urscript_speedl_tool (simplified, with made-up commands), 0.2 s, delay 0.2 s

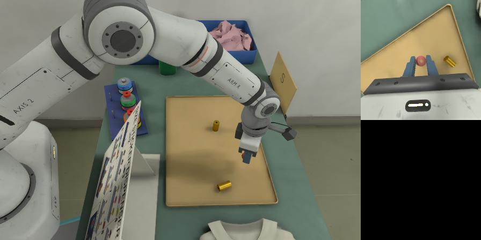R 210 649 437, 7 100 -3, -40 0 -92, 25. Base. Camera 720, 1 75 66, 100 -1 0

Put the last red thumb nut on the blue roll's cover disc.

speedl(in_tool([-0.095, 0.006, 0.008, 0.03, -0.55, 0.38]), a=5)
rq_move(201)
set_base([0.000, 0.000, 0.00])
